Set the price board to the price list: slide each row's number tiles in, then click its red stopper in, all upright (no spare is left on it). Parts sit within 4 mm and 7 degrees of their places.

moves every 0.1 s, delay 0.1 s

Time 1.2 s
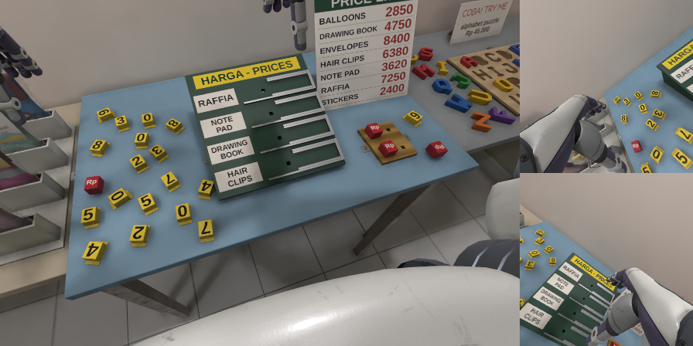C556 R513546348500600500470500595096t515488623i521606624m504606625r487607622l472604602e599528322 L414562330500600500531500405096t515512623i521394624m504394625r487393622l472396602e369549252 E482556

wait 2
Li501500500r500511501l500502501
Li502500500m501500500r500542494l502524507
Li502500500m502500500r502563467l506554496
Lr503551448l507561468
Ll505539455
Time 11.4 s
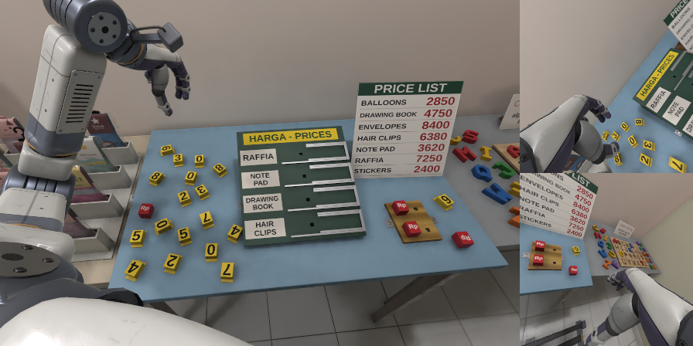C550 R635607282500600500558500581096t515488623i521606624m504606625r487607622l472604602e635552179 L459577365500600500473500404045t515483624i524423625m507423625r490460566l478461560e407593316 E525549

hold
hold
hold
L500492500e498492503
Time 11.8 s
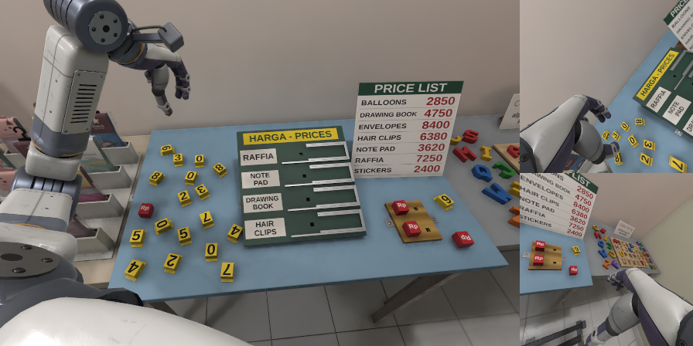C549 R635607282500600500558500581096t515488623i521606624m504606625r487607622l472604602e635552179 L459577365500600500473500404045t515483624i524423625m507423625r490460566l478461560e408593317 E525549

L500482500e494481507
L500469500e488466511
L500463500e487459512
L500470500e491467509
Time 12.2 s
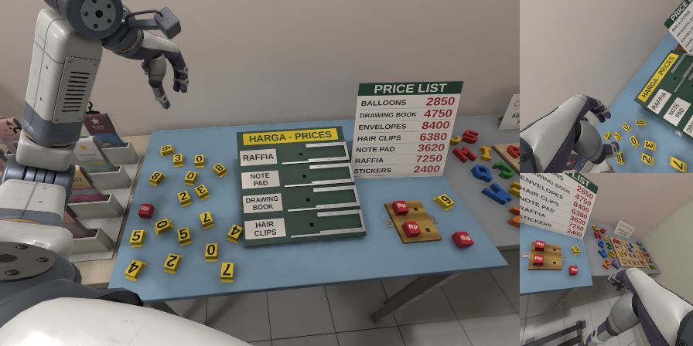C550 R635607282500600500558500581096t515488623i521606624m504606625r487607622l472604602e635552179 L460569365499600500473500404045t515483624i524423625m507423625r490460566l478461560e405581320 E525549

L500484500e495483504
L500495500
hold
hold
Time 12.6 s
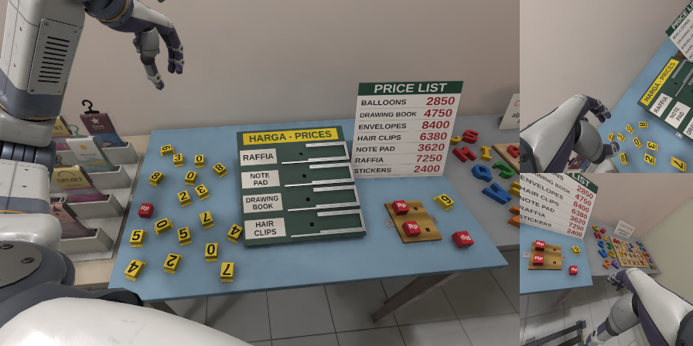C549 R635607282500600500558500581096t515488623i521606624m504606625r487607622l472604602e635552179 L459562365500600500473500404045t515483624i524423625m507423625r490460566l478461560e403577322 E525549

hold
hold
B502496502
B506489504
B512481507
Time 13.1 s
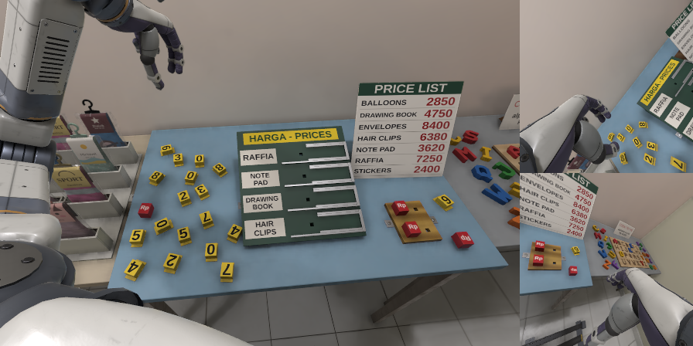C549 R636607282501600500558500581096t515488623i521606624m504606625r487607622l472604602e635552179 L460562365500600500473500404045t515483624i524423625m507423625r490460566l478461560e404577322 E525549

B516473510
B519465513
B522459516
B525453518
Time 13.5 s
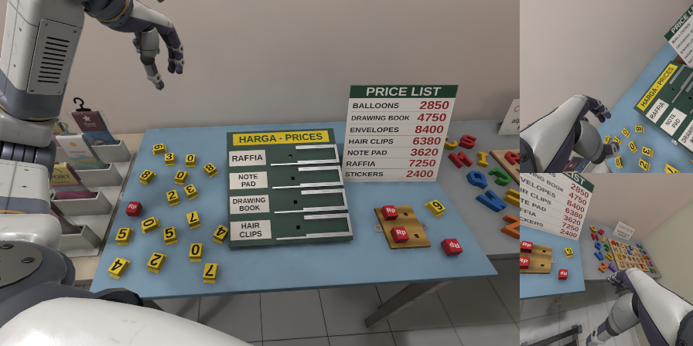C550 R636607282501600500558500581096t515488623i521606624m504606625r487607622l472604602e632552178 L459562365500600500473500404045t515483624i524423625m507423625r490460566l478461560e402577322 E525549

B528448520
B529444522
B529439523
B529436524
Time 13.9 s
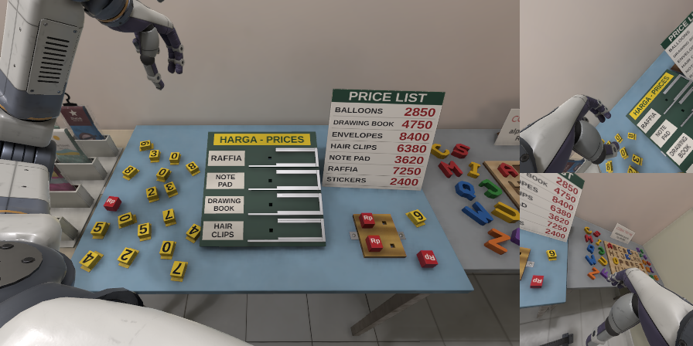C550 R636607282501600500558500581096t515488623i521606624m504606625r487607622l472604602e631552178 L459562365500600500473500404045t515483624i524423625m507423625r490460566l478461560e401577322 E525549

B528437523
B527437523
B525437523
B523439522
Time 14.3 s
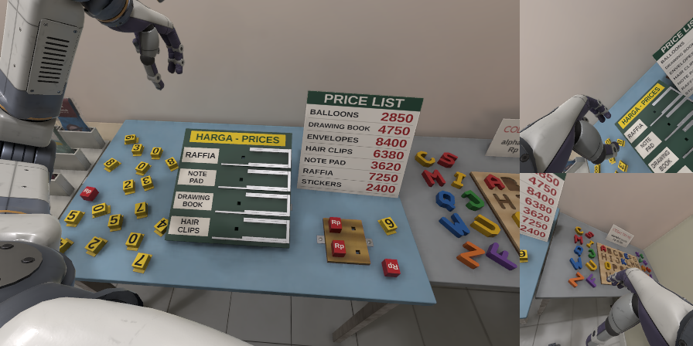C549 R635607282500600500558500581096t515488623i521606624m504606625r487607622l472604602e631552178 L459562365500600500473500404045t515483624i524423625m507423625r490460566l478461560e401577323 E525549

B521443521
B518447519
B515452517
B513459514
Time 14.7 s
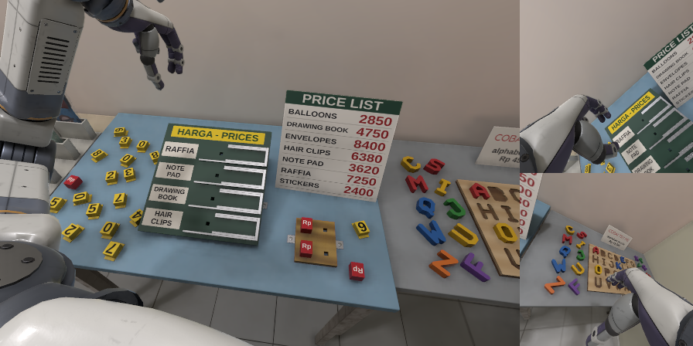C549 R635607282500600500558500581096t515488623i521606624m504606625r487607622l472604602e634552179 L459562365500600500473500404045t515483624i524423625m507423625r490460566l478461560e403577322 E525549

B510466512
B507475509
B505484506
B502492503
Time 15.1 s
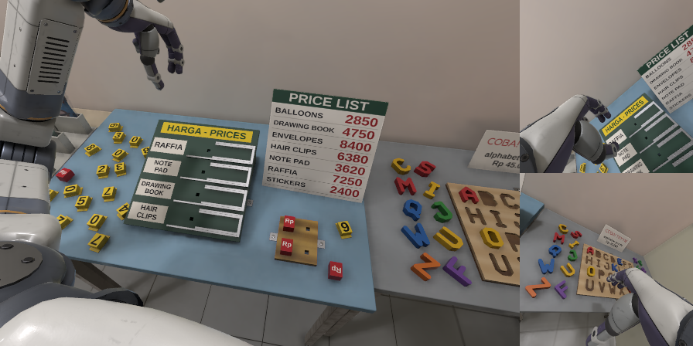C549 R635607282500600500558500581096t515488623i521606624m504606625r487607622l472604602e633552179 L459562365499600500473500404045t515483624i524423625m507423625r490460566l478461560e402577322 E525549

hold
hold
hold
hold
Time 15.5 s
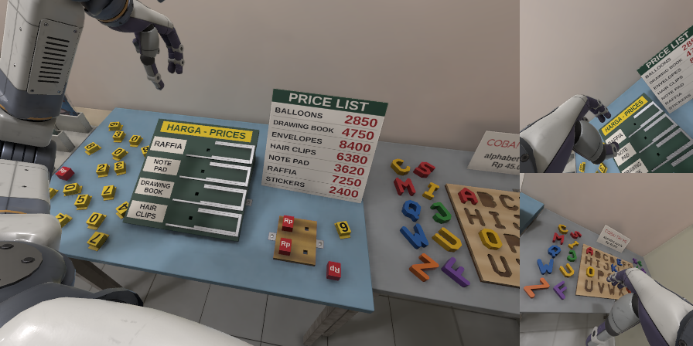C549 R636607282501600500558500581096t515488623i521606624m504606625r487607622l472604602e635552179 L459562365500600500473500404045t515483624i524423625m507423625r490460566l478461560e404577322 E525549

hold
hold
hold
hold
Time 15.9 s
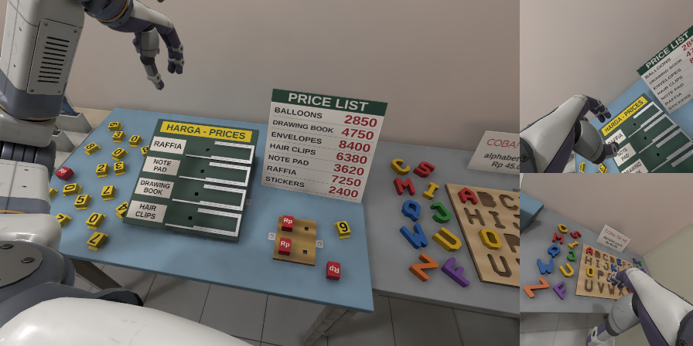C549 R635607282500600500558500581096t515488623i521606624m504606625r487607622l472604602e635552179 L459562365500600500473500404045t515483624i524423625m507423625r490460566l478461560e403577322 E525549

L494498498e490493494
L487497496e478487486
L480505493e466485473
L476515491e460490462
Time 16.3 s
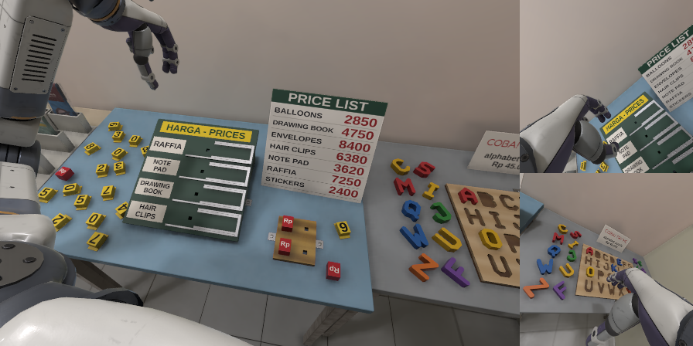C550 R635607282500600500558500581096t515488623i521606624m504606625r487607622l472604602e635552179 L456561364500600500473500404045t515483624i524423625m507423625r490460566l478461560e399574319 E525549

L475521491e469502463
L474526491e486526470
L472532491
L468539489499499500500
